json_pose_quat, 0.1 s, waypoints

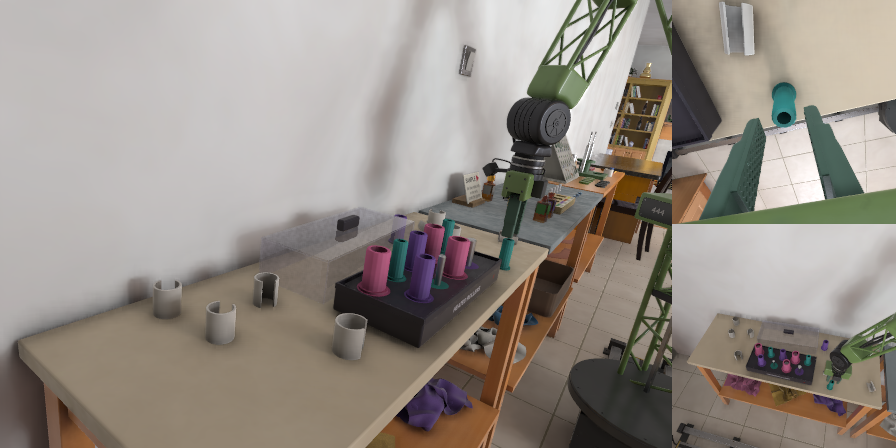R 792 33 77, 0 0 -100, -84 -55 0, 37. Base. Camera 1486 743 332, -36 -89 -29, -93 34 11
{"arm": {"position": [0.792, 0.033, 0.077], "rotation": [0.001, 0.880, -0.475, 0.001], "gripper": 0.037}, "base": [0.000, 0.000, 0.000]}

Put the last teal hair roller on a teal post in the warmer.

{"arm": {"position": [0.792, 0.033, 0.055], "rotation": [-0.002, 0.880, -0.475, 0.000]}}
